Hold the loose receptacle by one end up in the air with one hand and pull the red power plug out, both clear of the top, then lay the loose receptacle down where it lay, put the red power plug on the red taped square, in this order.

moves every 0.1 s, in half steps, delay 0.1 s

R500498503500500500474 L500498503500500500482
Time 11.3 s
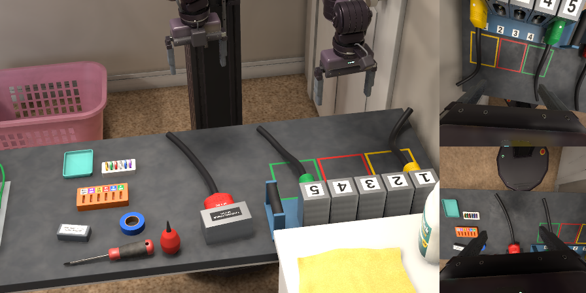C541 R480732588500600500597500522110e438691667 L565746571500600500402500478110e553691661

R499498498500502500500 L498494501
R499498491500506500500 L494490499497502500500
R499498478502514499500 L488480494492504499500
R500496466502522499500 L481470491489506498500
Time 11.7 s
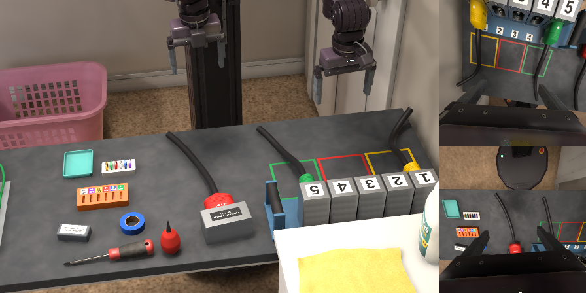C541 R480732586500600501599500517087e439691665 L563744570501600497402500480099e553691662

R499494454503528498500 L479464488489508498500
R498494445503534498500 L478462486489508498500
R499494442503536498500 L475460486487508499500
R497492441503536498500 L475460486487508499500
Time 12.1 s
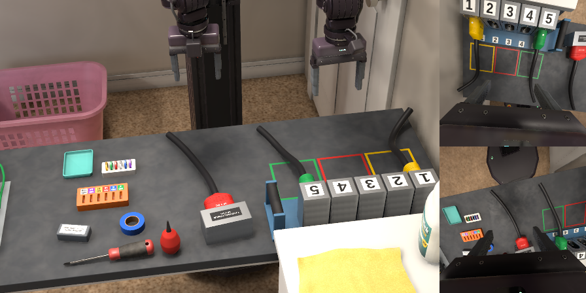C541 R480731574502600503600498492084e445692655 L558736567501599488401500486092e552691664

R497492441503536498500 L476460487487508499500
R499492442503536498500 L476460487488510496500
R499494442503536498500 L475458488488510496500
R499494440503536498500 L476458487487508499500
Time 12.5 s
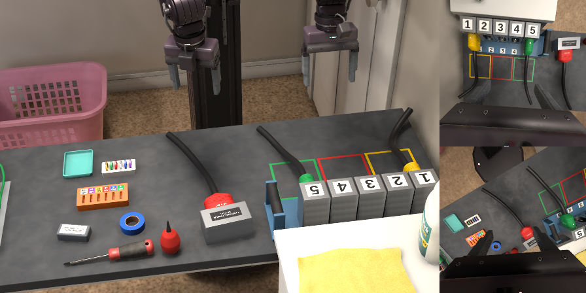C541 R480730562505600505595497469084e449692646 L554728564502598480400501492092e553691664

R499492440502536499500 L476460487487508499500
R497492441502536499500 L475460486487508499500
R499492442502536496500 L475458486486508498500
R500492441502538496500 L476458487486508498500
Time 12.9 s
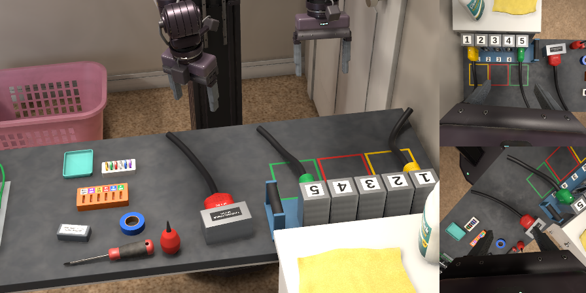C541 R479729547509599506580497441084e453688630 L548718560502595469400501499092e553691664

R500492441503536498500 L476458487487508499500
R497492441503536498500 L476458487487508499500
R499492440502536499500 L476458487486510498500
R500492441502536499500 L476460487486510498500
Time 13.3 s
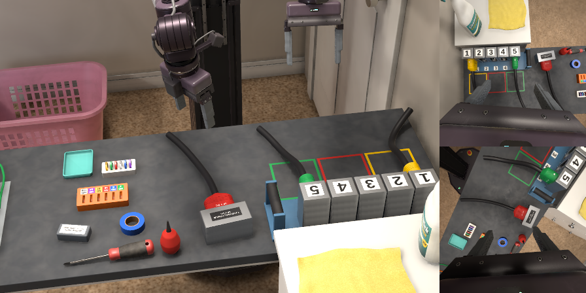C541 R479728533512599506560498420084e456683618 L543710557501591460400503505092e554691664

R499492442503536498500 L476458487487508499500
R499492442503536498500 L476458487489508498500
R500492444502534499500 L476460487489508498500
R500494451500530497500 L476460487487508499500
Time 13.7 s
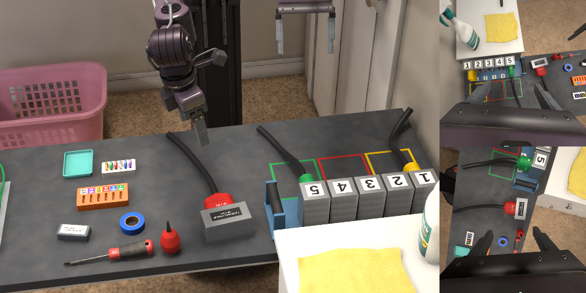C541 R479727519515599506537500407084e458674606 L537701554499588452401505511092e555691661

R499494464500522497500 L481466491489506498500
R499494478500514500500 L486478498492504499500
R499496491500508500500 L493488500
hold
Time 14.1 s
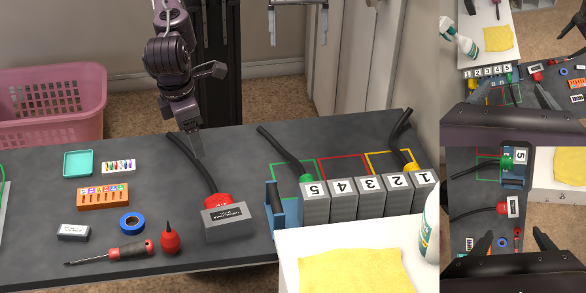C541 R479726513517598505525500403084e459670601 L534696552498584446401507514092e556690660

hold
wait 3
R501496504 L501498504
hold
hold
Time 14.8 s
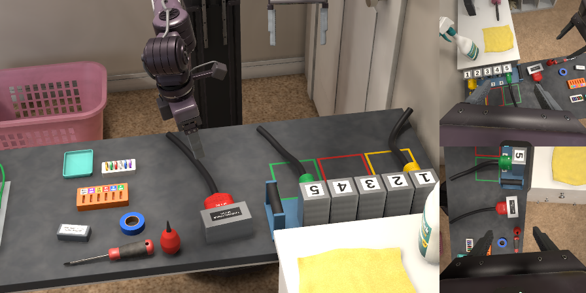C541 R479726513517598504525500403084e459670601 L534696552498584446401507514092e555690660

R499498506
R501500504 L501502502
R500508503e499506496 L500510503e494510495
R500520503e499518496 L500520503e494522495
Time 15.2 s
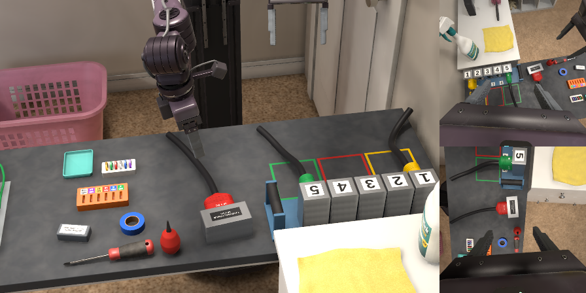C541 R479726514517598505525500403084e459670601 L534696552498584446401507514092e555690660

R498532504e501528494 L501530502e495534496
R500538503e501532494 L501538502e498538497
R502546503e501534494 L500548503e497540500
R500546503e501534494 L500546503e497540500
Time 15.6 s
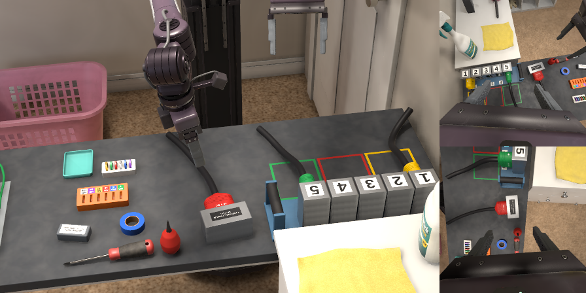C541 R479734513517598504525500403084e459679601 L534704552498584446401507514092e555699660

R500542503e503534493 L501544504e499540498
R500538503e501534494 L500540503e498540497
R501538504e501534494 L500538503e497540495
R500536503e501534494 L500536503e497540495
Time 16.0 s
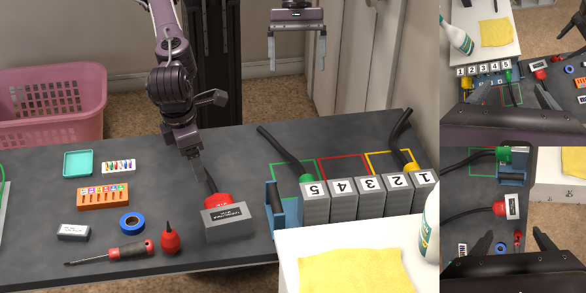C541 R479743513517598505525500403084e459685601 L534713552498584446401507514092e555706661

R500538503e501534494 L500538503e497540495
R500538503e501534494 L500540503e498540497
R501538504e501534494 L501538502e497540495
R500538503e501534494 L500538503e497540495
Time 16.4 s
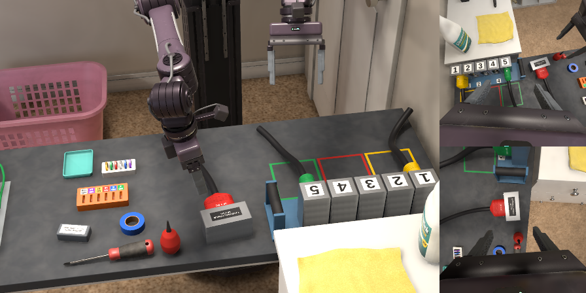C541 R479752514517598505525500403084e459694601 L534722552498584446401507514092e555715661

R500538503e501534494 L500538503e497540495
R500538503e501534494 L501540502e498540497
R500536503e501534494 L501538502e497540495
R500538503e501536494 L500538503e498540497
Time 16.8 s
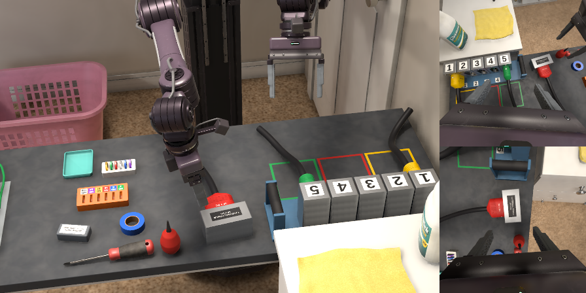C541 R479761514517598505525500403084e459703601 L534731552498584446401507514092e555724661

R500538503e501536494 L500538503e498540497
R500538503e501536494 L500540503e498540497
R500536503e501536494 L501538502e497540495
R500534503e501536494 L501536502e495540493
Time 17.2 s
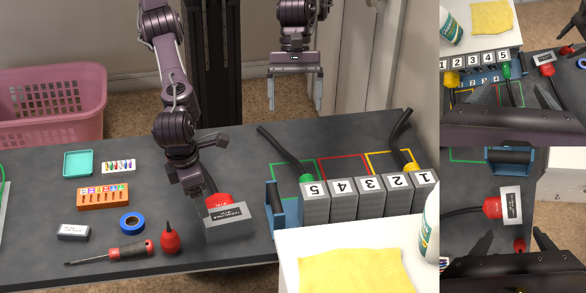C541 R479770514517598505525500403084e459712601 L534740552498584446401507514092e555733661

R500528503e499536496 L500528503e496540491
R500518503e499526496 L500518503e497528492
R500508503 Le497512495
hold
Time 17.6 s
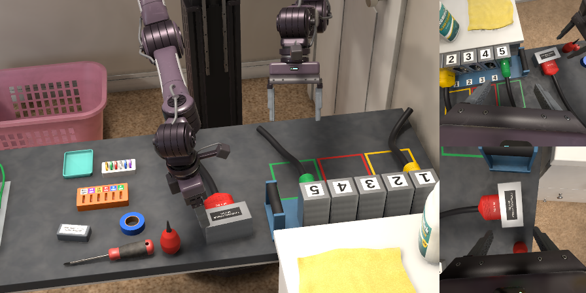C541 R479777514517598505525500403084e459721601 L534747552498584446401507514092e555742660

hold
hold
R502508503
R505518504
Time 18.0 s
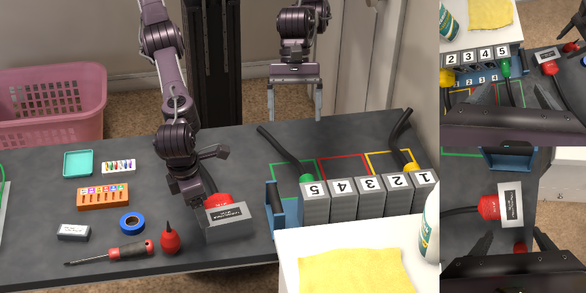C541 R479777514517598504525500403084e459721601 L534747552498584446401507514092e555742660

R508532504
R508542504498500501500
R509548506
R509548506
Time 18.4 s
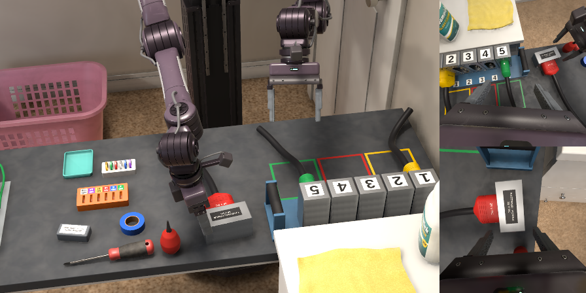C541 R480784514517598504525500403084e460721601 L534747552498584446401507514092e555742660

R508544504
R505540504
R505530504
R502518503
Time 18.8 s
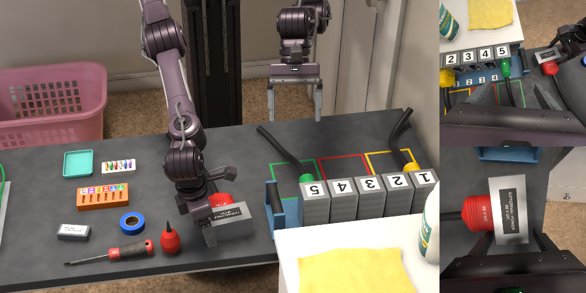C541 R482795514517599504525500403084e460718599 L534747552498584446401507514092e555742660

R501506504 L500500503
hold
hold
R500498503500500500460
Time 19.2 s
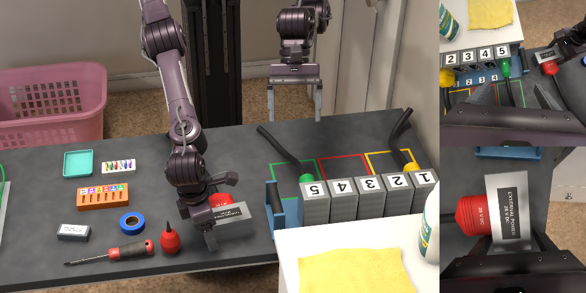C541 R483797514517599504525500403084e460718599 L534747552498584446401507514092e555742660

R500498503500500500460
R500498503500500500460
hold
R498496504500500500460
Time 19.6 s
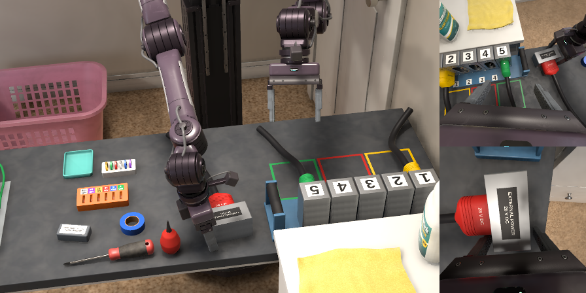C541 R483797514517599504525500403082e460718598 L534747552498584446401507514092e555742660

R498496504500500500460
R500498503500500500460
R500498503500500500490
R500498503500500500490
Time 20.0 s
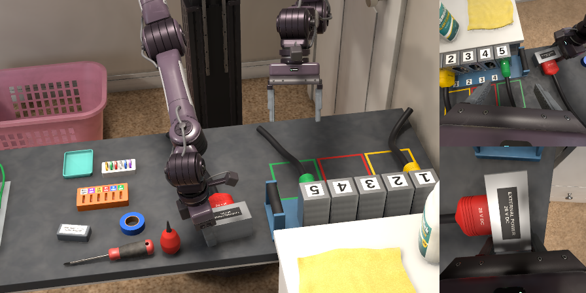C541 R483797514517599504525500403055e460718598 L534747552498584446401507514092e555742660

R500498503500500500490
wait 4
R499492506 L497494500498502501500
R499486506 L496490498497502500500
R497466507 L492482496494504499500
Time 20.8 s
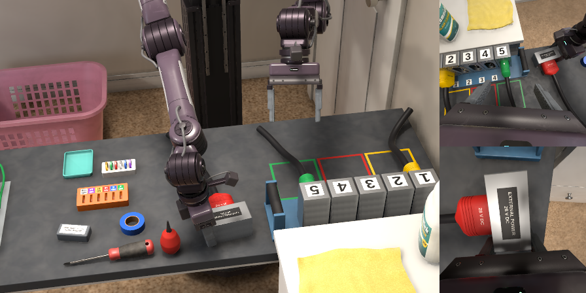C541 R483797514516599504524500403055e460719599 L534746551497584446401506515092e555742660

R497440510 L487472492492506499500
R497416517 L483464490489506498500
R499398520 L482462488489506498500
R503392518500506497500 L481462487489508498500
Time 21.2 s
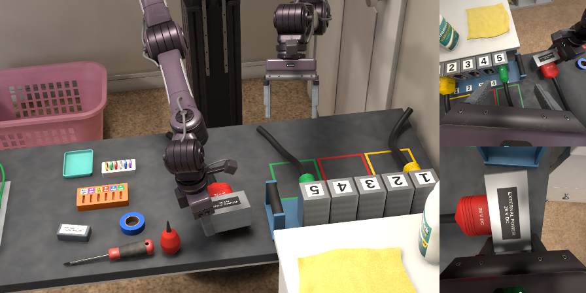C541 R482787516516599504525499403055e461723603 L531741549496581442402509518092e555741658

R509398513501512494500 L480462485487508499500
R522408507503518493500 L481464487487508499500
R533410499503526490500 L481462487489508498500
R543412495502532486500 L482460485489508498500
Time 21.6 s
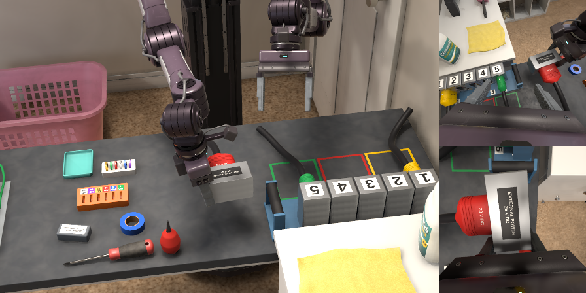C541 R484767519518598501517498402055e460725606 L527734546494576435403511523092e555740654

R547416494502534486500 L481462487487508499500
R550418494502536486500 L479462488487508499500
R547420494501534487500 L482462488489508498500
R543426495501530487500 L483466490489506498500
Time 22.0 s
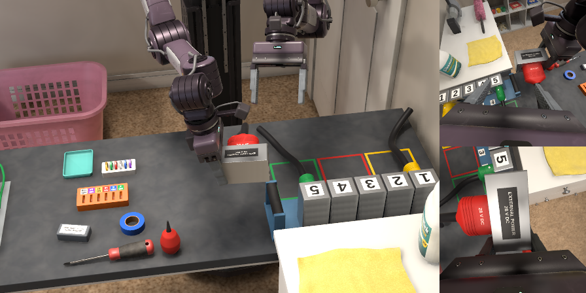C541 R496748516527596494487498401055e465720602 L522724542490569429405515528092e554739649

R537436496501526487500 L484470492490506500500
R526452499502518489500 L491478494493504500500
R513470501501512492500 L493486497
R504482502 L496492501497502500500
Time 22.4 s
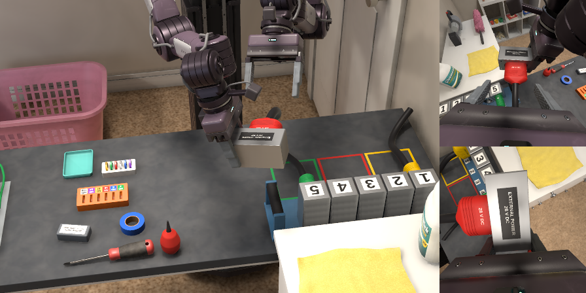C541 R503738515531594489471499404055e467717600 L520719539488565425406517530092e553738648

hold
R500492503502500496500 L501498504500500500500
hold
R499492506501500494500
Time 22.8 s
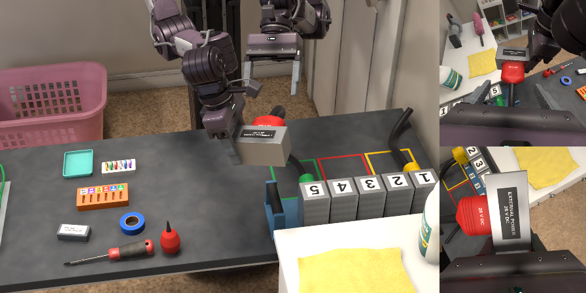C541 R503736515532594489469499405055e467717600 L519719539488565425407518531092e553738647

R499492506 L500498503
R499492506502500496500
hold
hold
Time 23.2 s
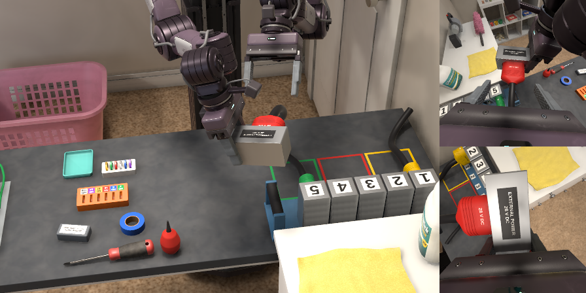C541 R503737515533594489469500405055e467717600 L519718539488565425407518531092e553738647

R500492503
hold
L498500501
L498508494
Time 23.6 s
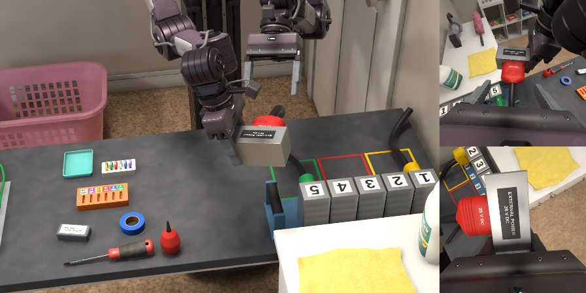C541 R503737515532594489469500405055e467717600 L519719539488565425407518531092e553738647

L497518485498500501500
L495530472
L492538461e489496488
L491538460e485494486
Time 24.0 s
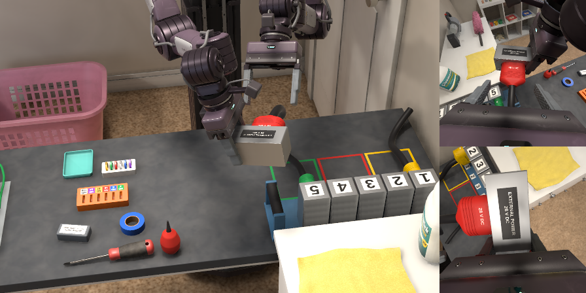C541 R503736515532594489469500405055e467717600 L519724534487564424406518531092e553737646

L489532464e490492482
L494522475498500501500e497492485
L498512487
L499504496
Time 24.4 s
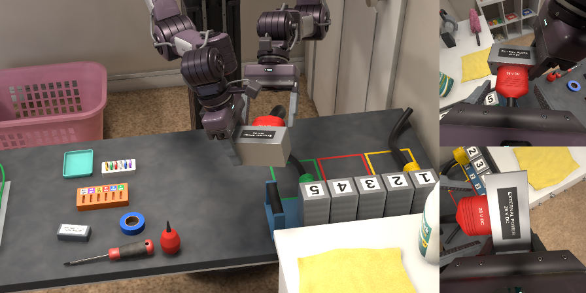C541 R503737514533594489469500405055e467717600 L517730526487564424406517531092e552736644

hold
hold
L501498504500500500460
L501498504500500500460
L500498503500500500460
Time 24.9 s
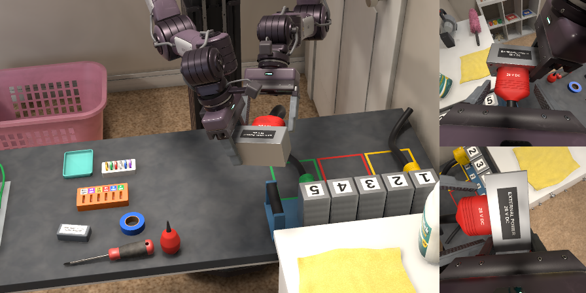C541 R503737515532594489469500405055e467717600 L517731525487564424406517531092e552736644

hold
L500496503500500500460
L498496504500500500490
L498498504500500500490
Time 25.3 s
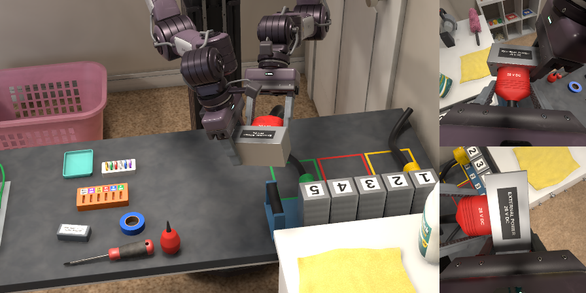C541 R503737515533594489469500405055e467717600 L517731525487564424406517530069e552736643

L501498504500500500490
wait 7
L498496504
hold
hold
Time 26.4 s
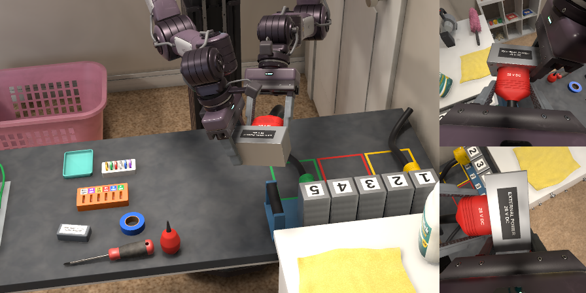C541 R503737515533594489469500405055e467716600 L517731525487564425406517530069e552736643

R500492503 L499496506500502500500
R496492491498502497500 L504496512502504499500
R495492482493502497500 L504494517503504498500
R494492495496510498500 L498494514502498499500
R496492508500518497500 L491496511501492502500
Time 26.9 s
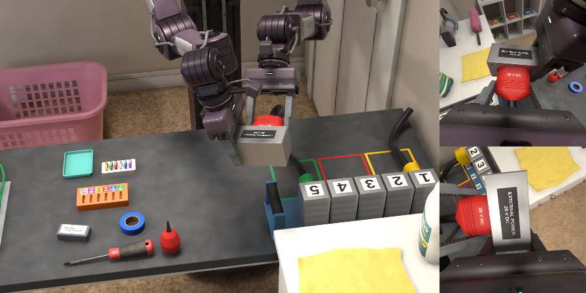C541 R504736514533594489471499404055e468717600 L517731525488564424406518530069e553736643

R494494495499512498500 L499496516503498500500
R495492479494502499500 L508494519504508499500
R496494491499506498500 L501496512502502499500
R496496508503516498500 L492496510500494500500
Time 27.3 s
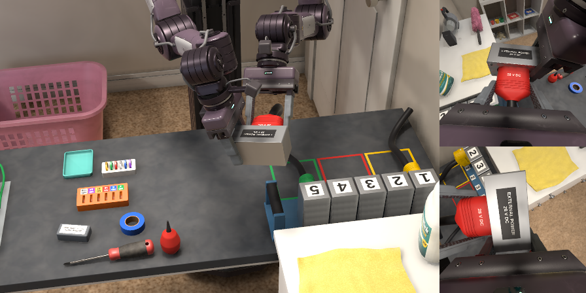C541 R504736514533594488471498404055e468716600 L517731525488564425406517529069e553736643

R493494497499512498500 L499494516503500500500
R493492480496500501500 L508494519504508499500
R494494492497506500500 L501494512502502499500
R496496508502516499500 L494496509500492500500
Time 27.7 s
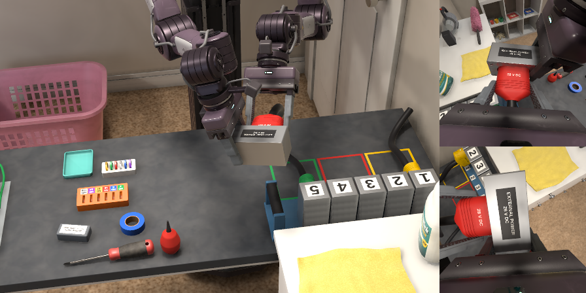C541 R504736514533594489470499404055e468716600 L517731526488565425406517530070e552736643

R494494499499510498500 L499494516502498499500
R495492482494500499500 L507494517503508498500
R494494492499506498500 L501494512500502500500
R497496510503516498500 L494496509498494501500
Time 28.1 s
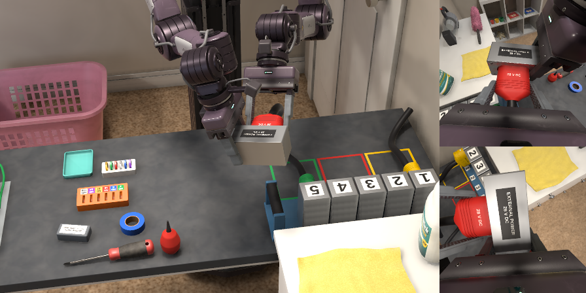C541 R504736514534593488470498404055e468716600 L517731526488565425406517530069e553736643

R494494499502512499500 L500494514502498499500
R493492480496500501500 L507494517504506499500
R494494492497506500500 L500494510500502500500
R497496510502516499500 L493496507500494500500
